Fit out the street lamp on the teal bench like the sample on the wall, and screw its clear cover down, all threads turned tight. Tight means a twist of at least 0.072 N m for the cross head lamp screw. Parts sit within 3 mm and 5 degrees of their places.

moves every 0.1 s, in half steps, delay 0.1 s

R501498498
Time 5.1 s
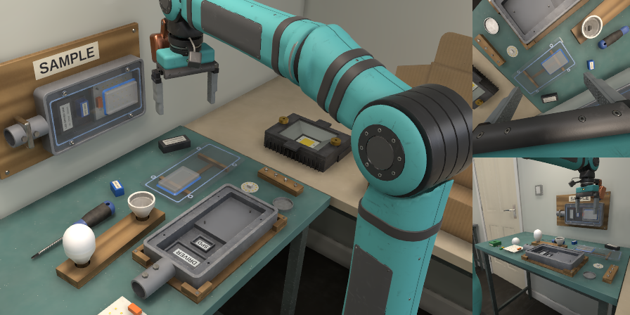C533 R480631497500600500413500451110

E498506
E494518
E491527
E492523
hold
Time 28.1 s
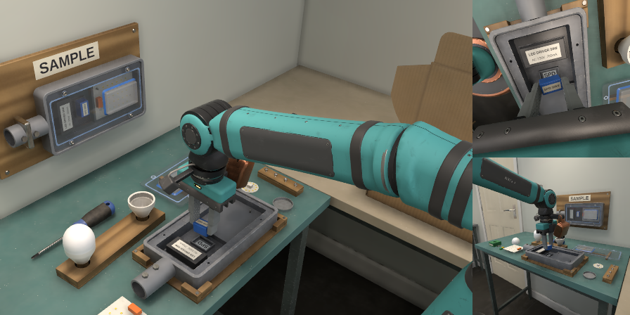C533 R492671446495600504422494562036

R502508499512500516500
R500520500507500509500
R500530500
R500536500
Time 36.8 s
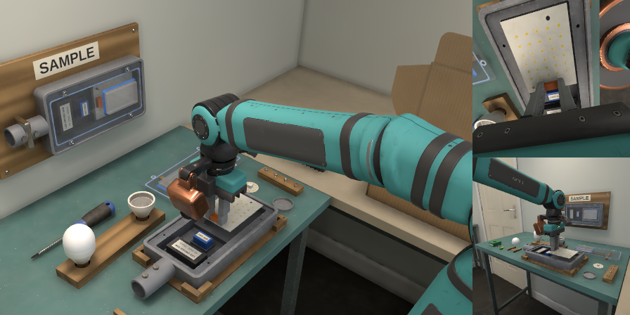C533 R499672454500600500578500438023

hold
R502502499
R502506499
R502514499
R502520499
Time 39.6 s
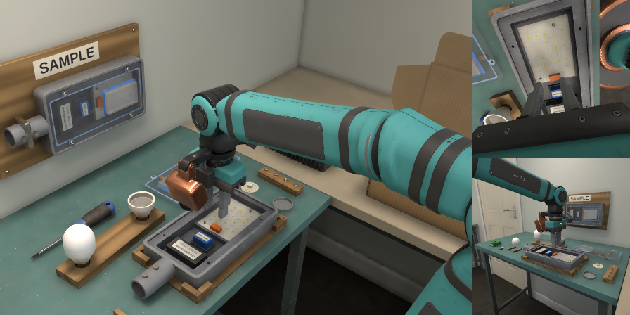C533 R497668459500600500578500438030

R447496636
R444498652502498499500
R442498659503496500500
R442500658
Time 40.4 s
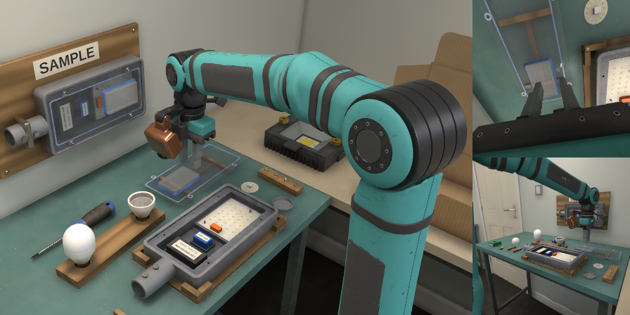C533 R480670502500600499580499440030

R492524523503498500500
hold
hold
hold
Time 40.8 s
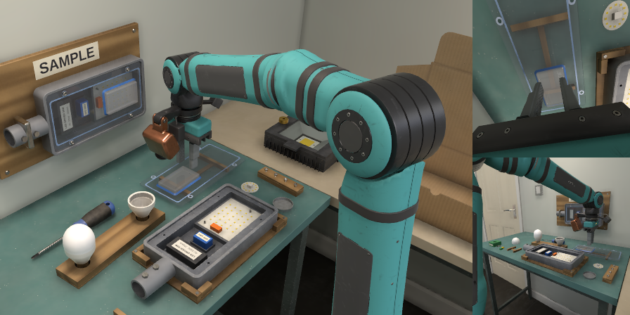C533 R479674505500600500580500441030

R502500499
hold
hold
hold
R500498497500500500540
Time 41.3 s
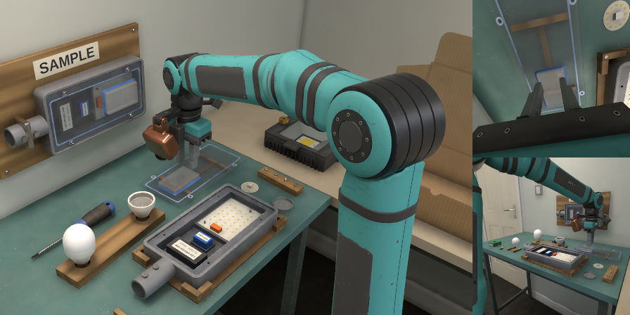C533 R479674505500600500581500441030

R500502497500500500540
R500510497500500500538
R502522499
R502530499
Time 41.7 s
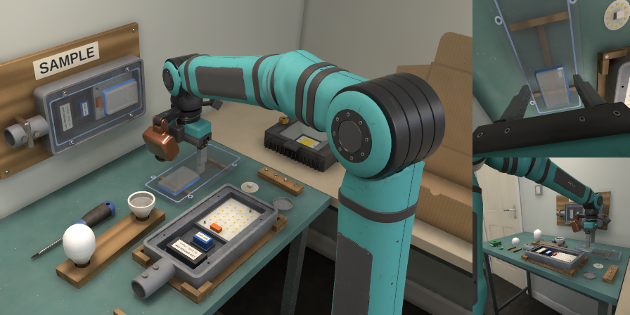C533 R479675505500600500581500441076

R502534499
R502532499
R502524499
R502514499
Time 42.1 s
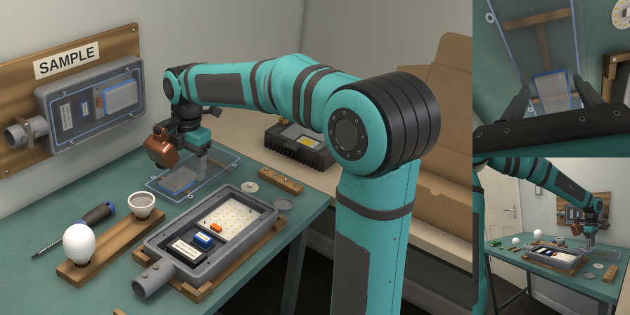C533 R479680505500600500581500441076

hold
hold
hold
hold
R500498497500500500460
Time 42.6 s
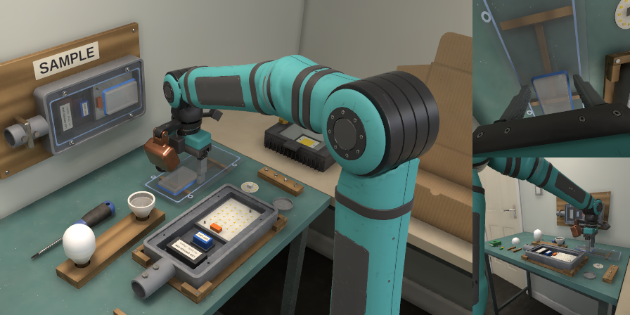C533 R479682505500600500581500441076

R500498497500500500460
R500498497500500500460
R502498499500500500490
R500492500500500500490
R500480500500500500490
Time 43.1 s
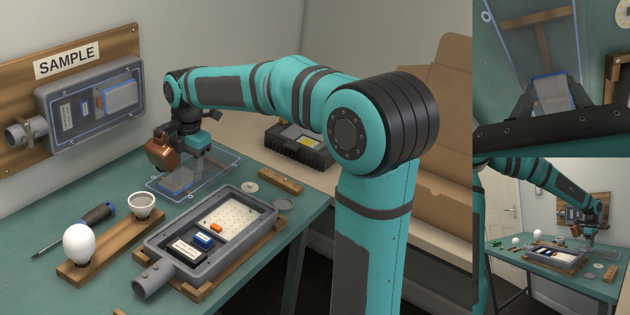C533 R479682505500600500580500441055

R502458496500506500500
R506432491500516500500
R508424481500534500500
R515436470500556500500
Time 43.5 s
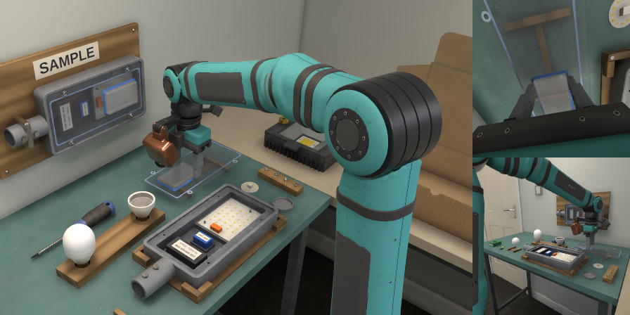C533 R480675504500600500578500437055

R520458459500576500500
R524476453501590501500
R526488449502596501500
R527494448500598500500
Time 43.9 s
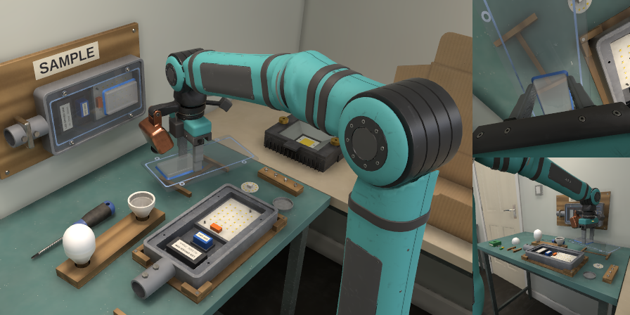C533 R482669498500600500546500411055

R525496448500598500500
R526498447500600500500
R526496447500600500500
R526496446500600500500
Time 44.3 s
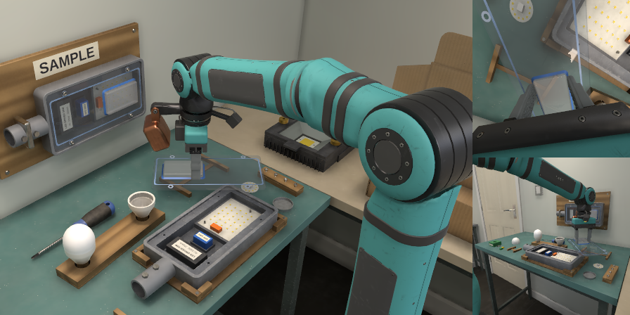C533 R486669490500600500494500400055

R527496448500600500500
R527498447500600500500
R527498447500600500500
R526496447500600500500
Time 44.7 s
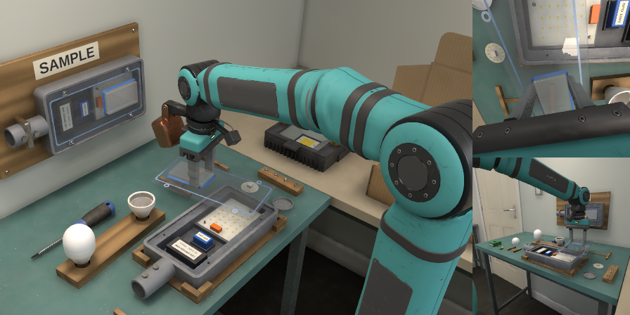C533 R490669482500600500442500418055

R527496447500600500500
R525496447500600500500
R525498447500600500500
R527498447500600500500
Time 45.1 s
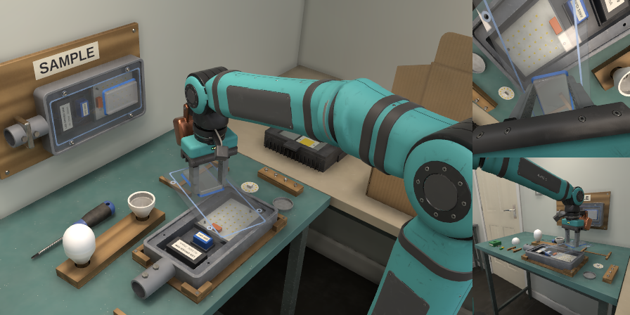C533 R494669475500600500411500454055

R527498446500602500500
R527496446500602500500
R525496447500600500500
R526496450500596500500
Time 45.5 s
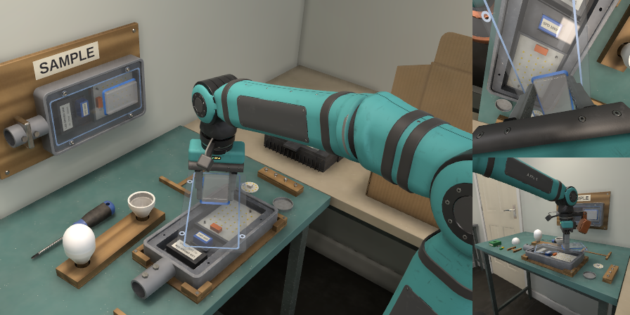C533 R499669466500600500401500515055

R523498456500584500500
R517504466499566498500
R511504477499544498500
R506504487
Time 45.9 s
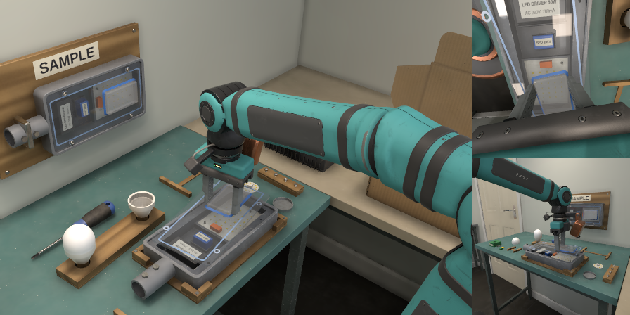C533 R502669460500600500415500553055

hold
hold
hold
hold
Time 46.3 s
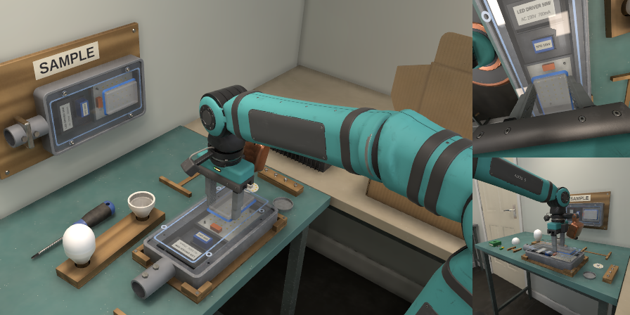C533 R502670458501600500421501562055

R502500499
R502502499
R502510499500502503500
R500514500
R500518500
R500518500500500500500
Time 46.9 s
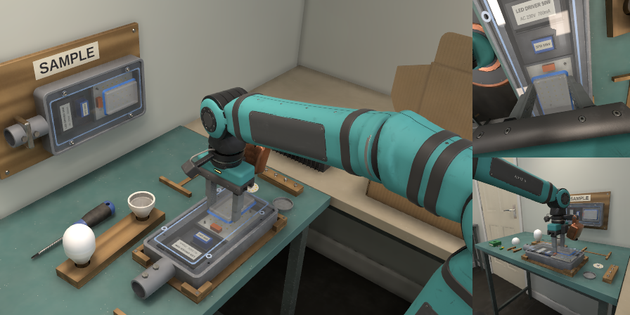C533 R502672458500600500422500562055

R500516497
R500512497
hold
hold
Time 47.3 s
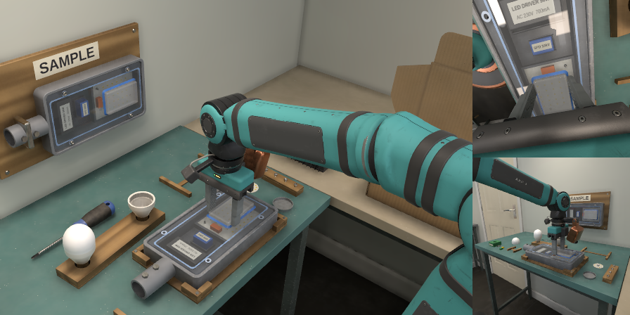C533 R502674458500600500422500562055

hold
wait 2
R502500499500500500511
hold
hold
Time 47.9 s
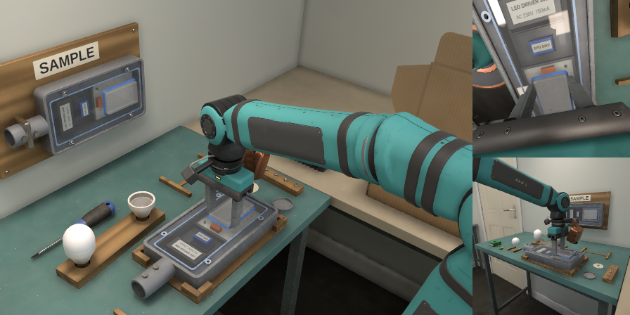C533 R502675458500600500422500562063

hold
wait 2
R502486499
R502470499
R504444502500498500500
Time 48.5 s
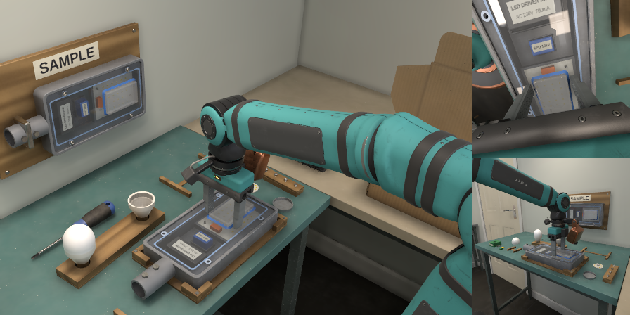C533 R502674458500600500422500562066

R511428507500490500500
R530430525500470500500
R552444548500446500500
R574466570500420500500
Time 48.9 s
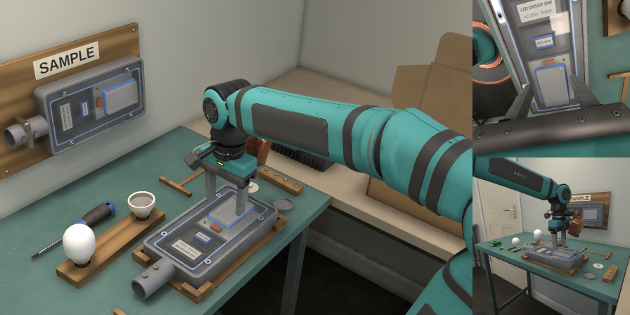C533 R505665461500600500417500555066

R590482584500404500500
R600492593502394499500
R604496596502390499500
R606502597502388500500
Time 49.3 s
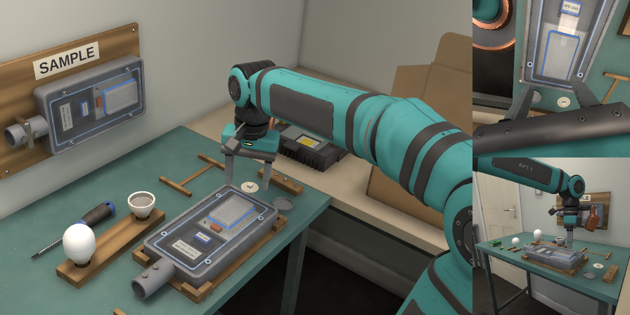C533 R516661472500600499401500515066

R606510596502386500500
R605524595502386498500
R600546588501390498500
R589568581501400498500
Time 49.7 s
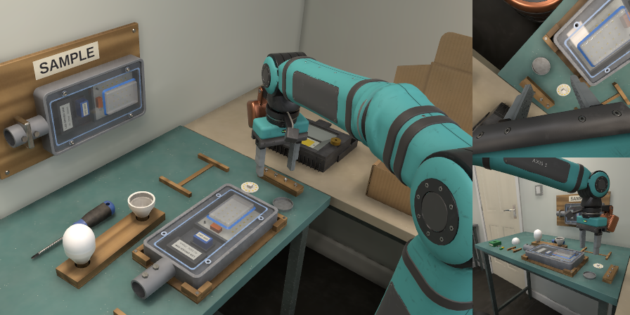C533 R534664489499600500414499448066

R568572560501424498500
R542562537501452499500
R521540516502476499500
R509520506
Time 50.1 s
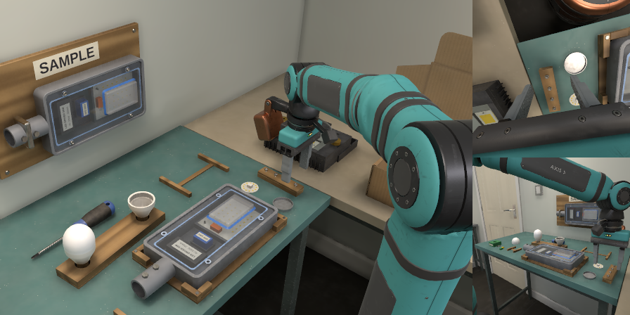C533 R544674499500600500441500419066

hold
hold
hold
R501498497500500500460
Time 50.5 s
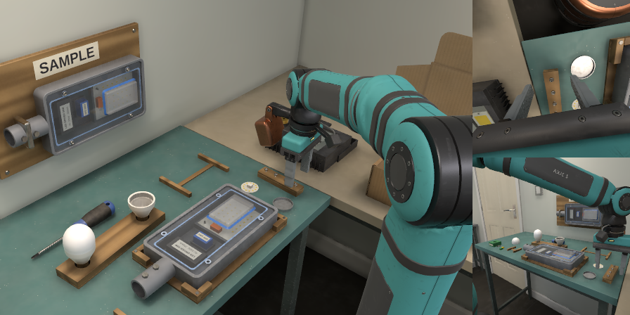C533 R545676499500600500443500418066

R501500497500500500460
R501506497500498500460
R499514498500500500477
R499520498
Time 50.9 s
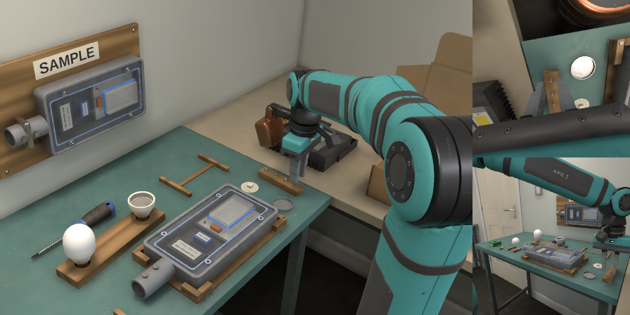C533 R545677499500600500444500417018

R499522498
R501520497
R501516497
R502510499
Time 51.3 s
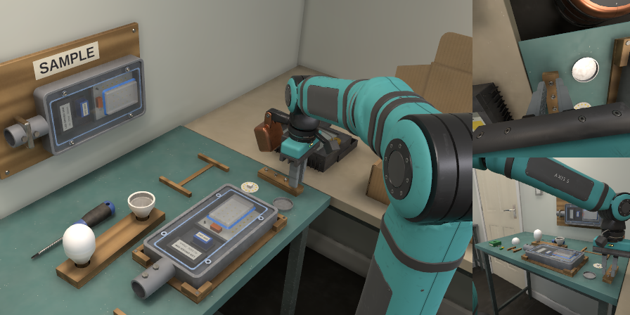C533 R545681499500600500443500418018

hold
hold
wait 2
R501498497500500500482
hold
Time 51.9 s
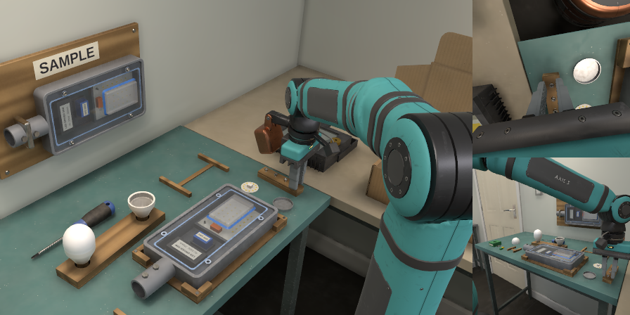C533 R545681499500600500443500418018

hold
R499498498
R499492498
R499482498
R498460494501494502500
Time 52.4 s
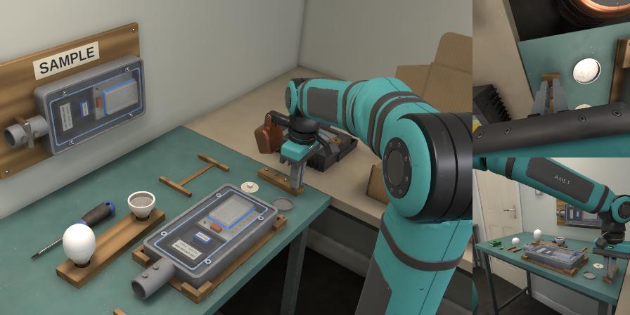C533 R545681499500600500443500418008

R495434489501482502500
R488420475501460502500
R477422460500432500500
R468438444500406500500
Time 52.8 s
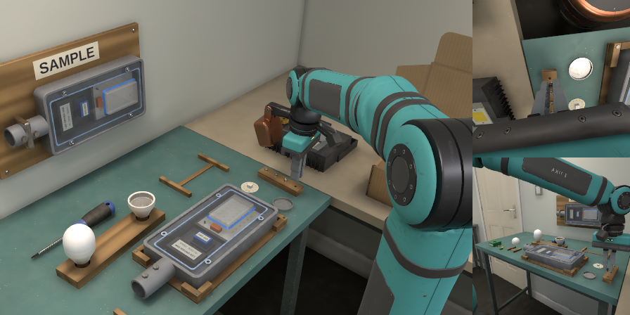C533 R544672497500600500454500411008

R461462434500386500500
R459480427500376500500
R458492425500370500500
R457496424500370500500
